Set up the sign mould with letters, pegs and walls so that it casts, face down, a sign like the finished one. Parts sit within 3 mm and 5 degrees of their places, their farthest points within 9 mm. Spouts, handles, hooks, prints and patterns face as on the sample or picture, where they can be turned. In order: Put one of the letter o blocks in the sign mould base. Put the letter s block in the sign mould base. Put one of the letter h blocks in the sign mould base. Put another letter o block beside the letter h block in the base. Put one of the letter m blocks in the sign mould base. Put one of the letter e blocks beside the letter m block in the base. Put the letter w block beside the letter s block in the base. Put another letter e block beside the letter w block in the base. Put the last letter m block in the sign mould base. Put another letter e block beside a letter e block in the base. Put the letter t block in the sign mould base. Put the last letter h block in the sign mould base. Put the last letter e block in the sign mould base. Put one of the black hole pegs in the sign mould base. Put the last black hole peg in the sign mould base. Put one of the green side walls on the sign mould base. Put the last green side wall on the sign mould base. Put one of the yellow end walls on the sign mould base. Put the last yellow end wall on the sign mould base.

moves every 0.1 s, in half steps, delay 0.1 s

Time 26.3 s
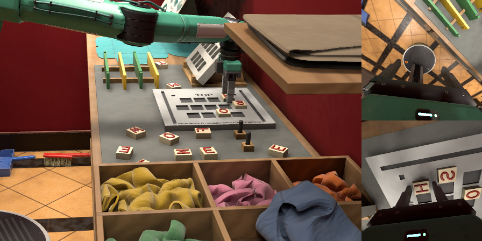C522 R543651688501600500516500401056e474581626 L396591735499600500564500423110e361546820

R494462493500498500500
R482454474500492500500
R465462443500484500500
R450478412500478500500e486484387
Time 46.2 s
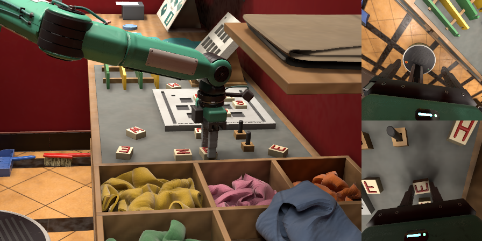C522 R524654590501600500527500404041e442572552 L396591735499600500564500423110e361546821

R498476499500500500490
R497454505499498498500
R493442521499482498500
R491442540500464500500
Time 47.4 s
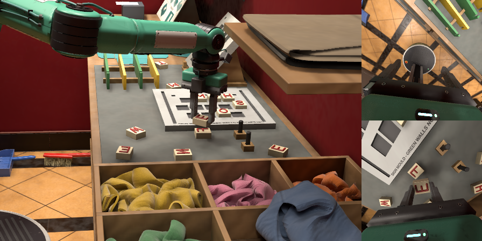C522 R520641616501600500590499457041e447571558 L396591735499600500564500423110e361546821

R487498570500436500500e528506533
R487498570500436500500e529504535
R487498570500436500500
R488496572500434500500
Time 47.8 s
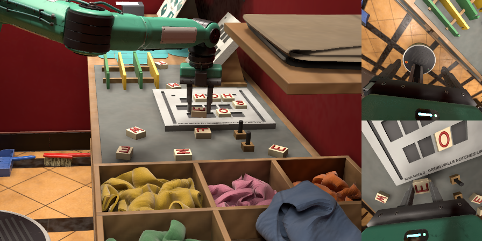C522 R518641631501600500600499504041e453572564 L396591735499600500564500423110e361546820

R487496570500434500500
R487498570500434500500
R489498570500436500500
R489498570500436500500
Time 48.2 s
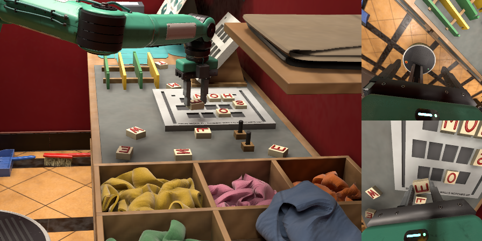C522 R516641646501600500586499551041e459573572 L396591735499600500564500423110e361546820

R487498570500436500500
R487496570500434500500e528500552
R487496570500434500500e526500553
R487496570500436500500e524502554
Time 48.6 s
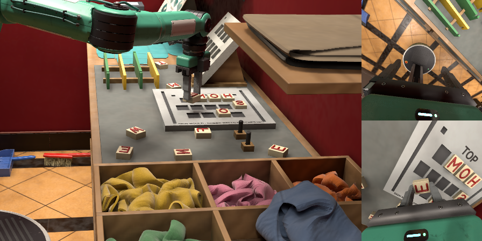C522 R514641663501600500547500588041e465574585 L396591735499600500564500423110e361546820

R487500570500436500500e522506556
R489502570500436500500e520506557
R489504562500444500500e517506551
R489506549499456498500e515504546
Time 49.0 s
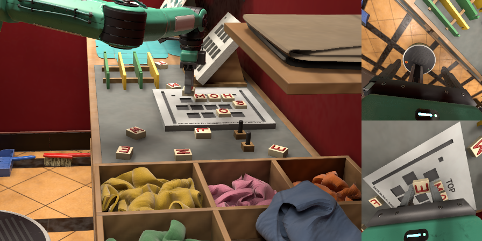C522 R512641677501600500506500600041e469575593 L396591735499600500564500423110e361546820

R493512527499474498500
R496516509500488500500
R498510501
R496504501
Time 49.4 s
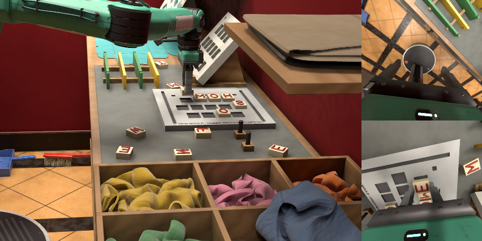C522 R511644683501600500484501599041e471576599 L396591735499600500564500423110e361546820

hold
hold
hold
hold
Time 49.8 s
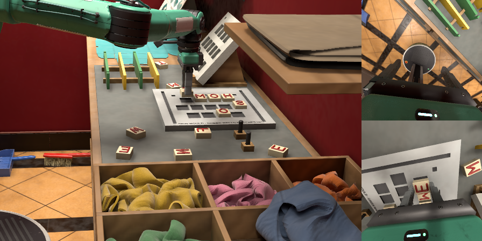C522 R510645684501600500484500599041e471576599 L396591735499600500564500423110e361546820

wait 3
R498506499501500502500
R498516499
R498518499501500502500
R498516499
R498512499
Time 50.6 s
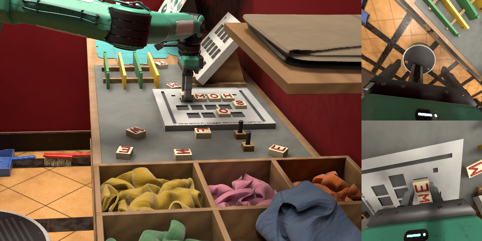C522 R510648683500600500484500599041e471577600 L396591735499600500564500423110e361546820

R498510501
R498504501
hold
hold
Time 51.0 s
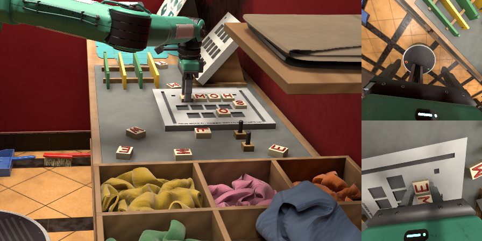C522 R511650683499600500484500599041e471579600 L396591735499600500564500423110e361546820

hold
R498498501500500500515
hold
hold
hold
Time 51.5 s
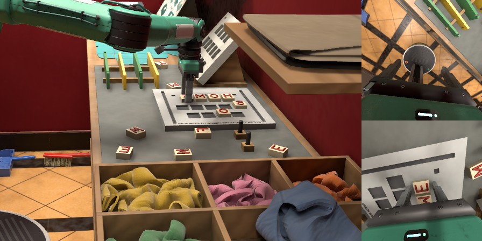C522 R511650683499600500484500599056e471579600 L396591735499600500564500423110e361546820

R498494499
R494476495500504500500
R490458488500514500500
R483460470500534500500
R474474451500552500500
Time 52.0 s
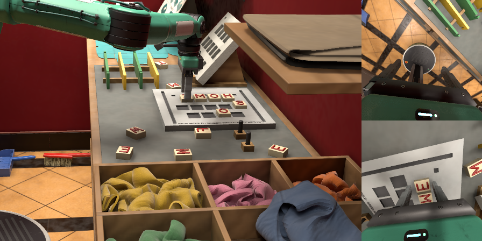C522 R510646682499600500488500599056e470577598 L396591735499600500564500423110e361546820

R468486440498562499500
R466492439498568499500
R466496439500568500500
R466498439500568500500
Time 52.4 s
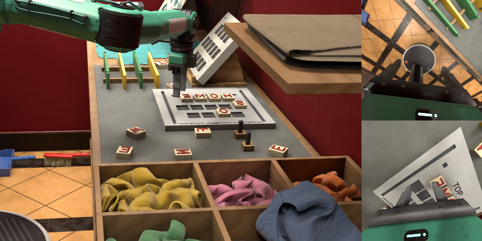C522 R503643669500600500538500593056e464575582 L396591735499600500564500423110e361546820

R466498439500568500500
R466496439500568500500e467492445
R466498441500568500500e469486451
R466498441498568501500
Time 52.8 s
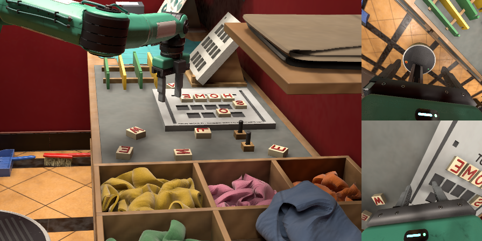C522 R497643657500600500574500568056e458574572 L396591735499600500564500423110e361546820

R466498439498566501500
R466496439500566500500
R466496439500568500500
R466498439500568500500
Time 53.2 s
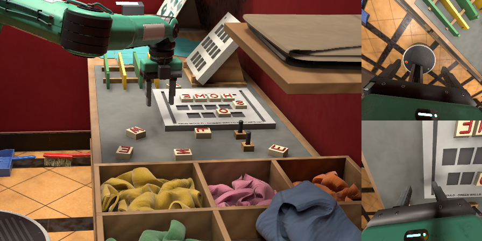C522 R490643644500600500597500524056e450572561 L396591735499600500564500423110e361546820

R466498441500568500500
R464498442500568500500
R464500442500566500500
R466500441500566500500
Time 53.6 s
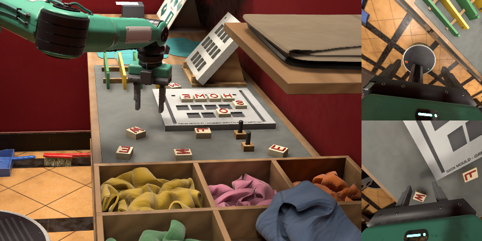C522 R483643631500600501596500473056e439570550 L396591735499600500564500423110e361546820

R470504446500560500500
R475510457500548500500
R484516473498530501500
R493518490498512501500
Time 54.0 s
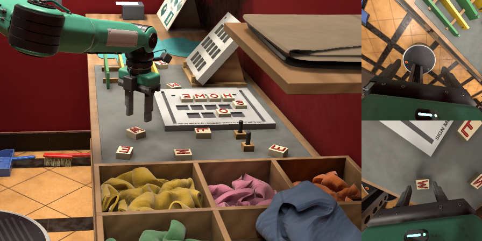C522 R477644620500600501576500435056e428567542 L396591735499600500564500423110e361546820

R497512497500504500500
hold
hold
hold
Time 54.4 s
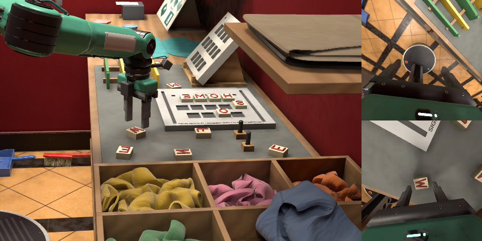C522 R477647618500600501572500430056e427567542 L396591735499600500564500423110e361546820

R496512501
R494526502499500498500
R494530502
R496526501500500500460
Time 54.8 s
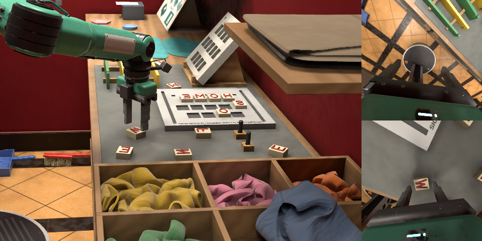C522 R476650618501600500572500430056e428567542 L396591735499600500564500423110e361546820

R498514501500500500460
R498504501500500500460
R498500501500500500490
R498496501500500500490
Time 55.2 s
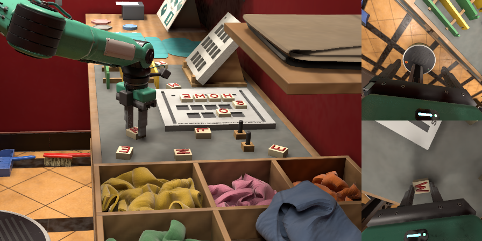C522 R476654618500600501572500430041e429568543 L396591735499600500564500423110e361546820

R498478501499500498490
R501454504499496498500
R512442513500482500500
R526444526500466500500
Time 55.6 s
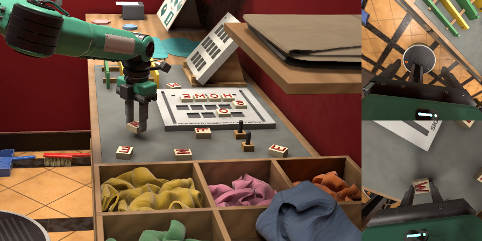C522 R477648619501600500573499432041e428567542 L396591735499600500564500423110e361546820

R542460538498452501500
R553478545498442501500e560508541
R556490550500436500500
R556494550500434500500
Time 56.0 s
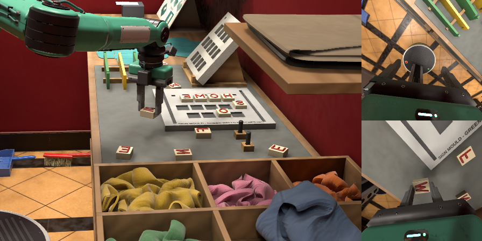C522 R487641627500600500593500464041e436569547 L396591735499600500564500423110e361546820

R555498547500434500500
R555498547499434498500
R556498548501436498500
R556498550500436500500
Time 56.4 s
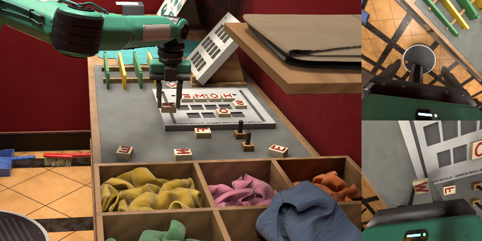C522 R499641637500600500599500513041e447571558 L396591735499600500564500423110e361546820

R554498549500436500500
R554498549499434498500e544500560
R555496547501434498500e540502559
R555496547499436498500e539508564
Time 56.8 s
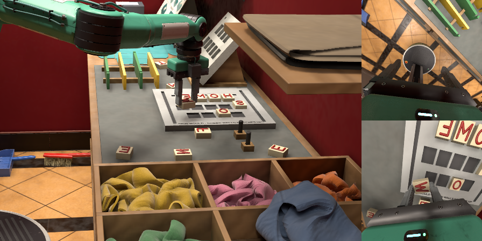C522 R512641648500600500582500557041e457573570 L396591735499600500564500423110e361546820

R553498547500436500500e538506566
R556498548500434500500
R556496548499434498500
R554498549499436498500
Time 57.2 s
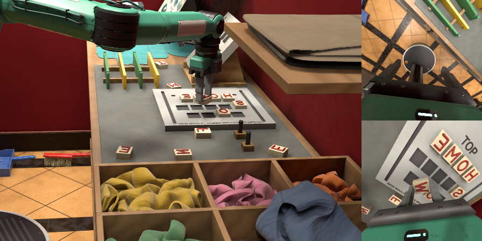C522 R526641659500600500540500592041e466574587 L396591735499600500564500423110e361546820

R554498549501436498500
R553500547502436499500
R547504541499444498500
R537508533499456498500
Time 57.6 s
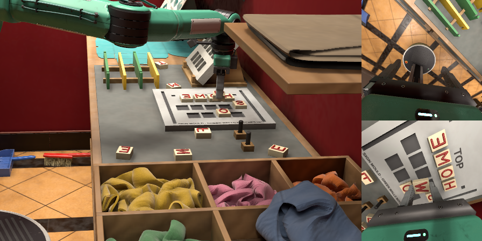C522 R536641668500600501500499600041e470575599 L396591735499600500564500423110e361546820

R520512519499472498500
R506516507
R500512500
R498502499500500500500
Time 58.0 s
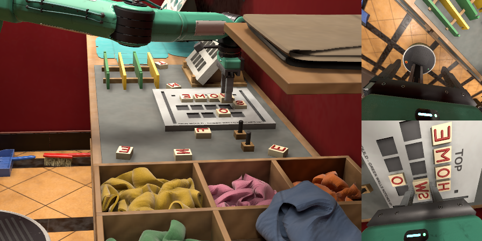C522 R540645672501600500483500599041e472577607 L396591735499600500564500423110e361546820

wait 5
R498498499
hold
hold
R496496499
hold
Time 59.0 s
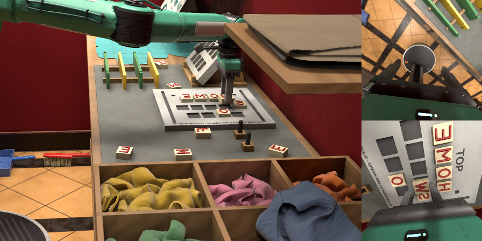C522 R541645672501600500483500599041e472577607 L396591735499600500564500423110e361546820

hold
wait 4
R498506501
R500516500501500502500
R500518500
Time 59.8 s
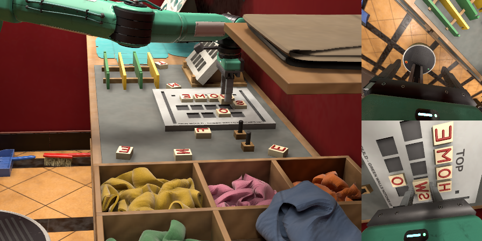C522 R540645671501600500483500599041e472577607 L396591735499600500564500423110e361546820

R499514502
R498512501
R496510501
R496504501
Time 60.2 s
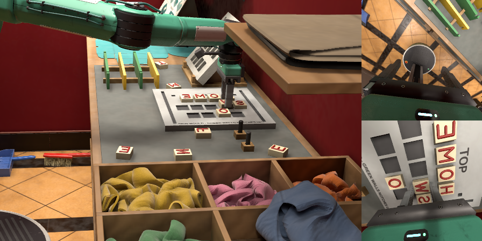C522 R541650671500600500483500599041e472580608 L396591735499600500564500423110e361546820

hold
hold
hold
R498500501500500500515
hold
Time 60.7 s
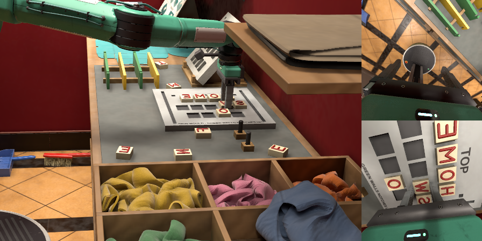C522 R541650672500600500483500599041e472580608 L396591735499600500564500423110e361546820

hold
hold
R496492499
R492472494
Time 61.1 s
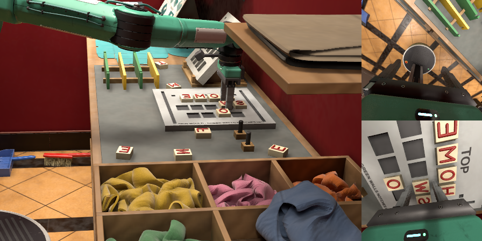C522 R541651672500600500483500599056e472580609 L396591735499600500564500423110e361546820

R485454484500502500500
R463458457500504500500
R440472428500506500500
R425486405500508500500
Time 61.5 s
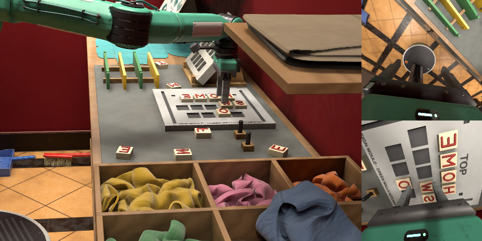C522 R535643665500600500485500599056e471577601 L396591735499600499564500423110e361546820

R416494397500510500500
R414496396500510500500
R414496396500510500500e435482392
R414498396501510502500e429478398
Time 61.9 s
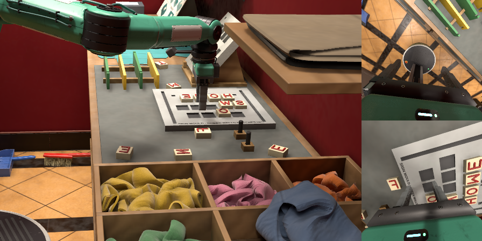C522 R516642641501600500493500600056e456573569 L396591735499600500564500423110e361546820

R414498396499510502500
R414498396498510501500
R414496396500510500500
R413498394500510500500
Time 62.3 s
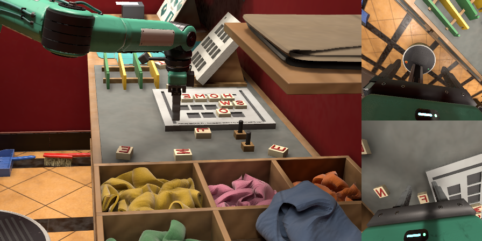C522 R500643621501600500499500600056e443570553 L396591735499600500564500423110e361546820

R414498396501510502500
R415498400501508502500
R417498401498508501500
R427504413498508501500
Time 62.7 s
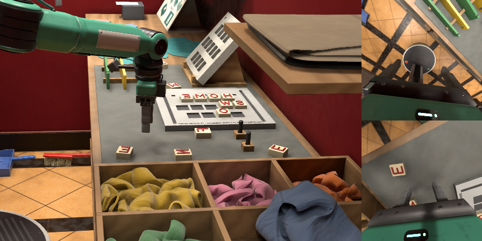C522 R482643599500600501506499600056e419564537 L396591735499600500564500423110e361546820

R440510428500508500500e424482474
R463516457
R484518482
R495512497
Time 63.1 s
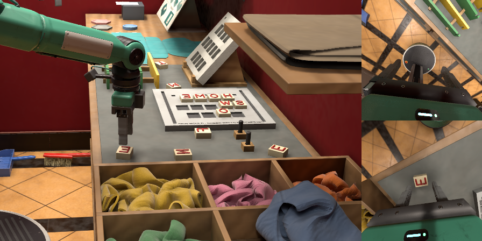C522 R472646586501600501511499599056e402560531 L395591735499600500564500423110e361546821

hold
R498498501
hold
R498500501
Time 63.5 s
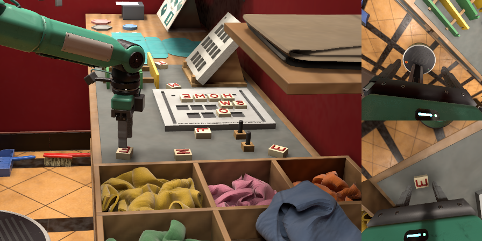C522 R472647586500600500511500599056e402560531 L396591735499600500564500423110e361546821

R496514501
R496528501
R496532501
R498528501500500500460
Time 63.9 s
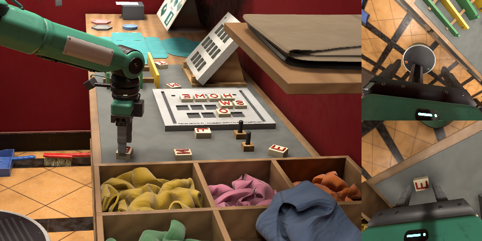C522 R472651586500600500511500599056e404560531 L396591735499600500564500423110e361546821

R498514501500500500460
R496504501500500500460
R496502501500500500490
R496498501500500500490
R498478501500500500490
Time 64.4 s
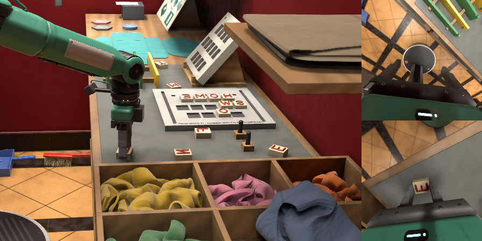C522 R472654586500600500511500599041e405560532 L396591735499600500564500423110e361546820

R499454504
R511438524500498500500
R528440546500496500500
R548460574500494500500
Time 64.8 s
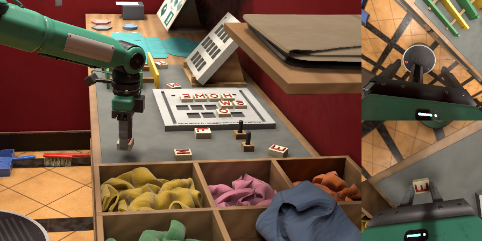C522 R473646588500600500510500599041e404559531 L396591735499600500564500423110e361546821

R565482594500492500500
R572494604500490500500
R573498608500490500500
R571498611499490498500
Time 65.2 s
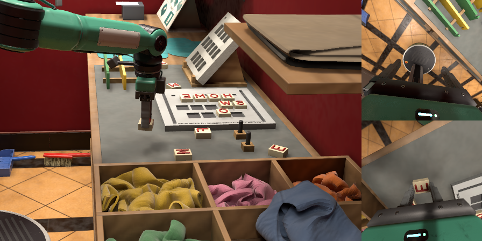C522 R486641606500600500505500600041e423565539 L396591735499600500564500423110e361546821

R571498611499490498500e604524580
R573496610499488498500e598516588
R573496608499488498500e592512596
R573498608500490500500e583518601
